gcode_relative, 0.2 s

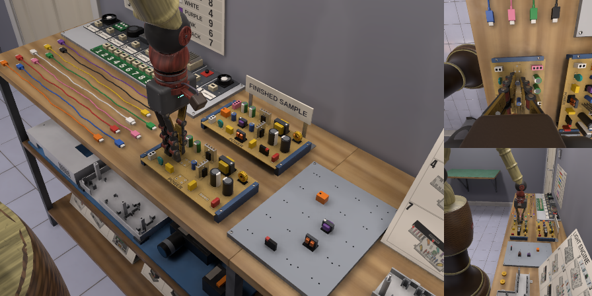R 560 53 32, 0 0 -100, 99 -11 0, 10. Camera 45 -475 668, 60 46 -65, 62 -78 1

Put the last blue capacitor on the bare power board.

G91 G1 X0.0 Y0.0 Z0.0 A0.0 B0.0 C0.0 S24.5
